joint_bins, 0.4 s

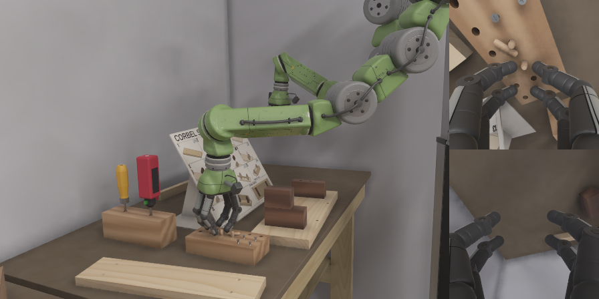R joints 40 -4 44 79 123 144 33, 422 -484 205, 11 -9 -99, 64 77 0, 58, tips 18 -37 147, 18 37 147, -18 37 147, -18 -37 146. L joints 9 23 15 51 153 105 -5, 595 250 59, 6 -9 -99, 80 60 0, 17, tips 19 17 147, 18 -16 147, -18 -16 147, -18 17 147. Torso joints 827. Base. Camera 481 1224 420, 9 -98 -17, -100 -9 -4

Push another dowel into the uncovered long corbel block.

128 128 128 128 128 128 128 116 128 128 128 128 128 128 128 128 128 128 128 128 128 129 127 127 129 126 129 35 128 128 128 128 128 128 128 128 128 128 128 128 128 128 128 128
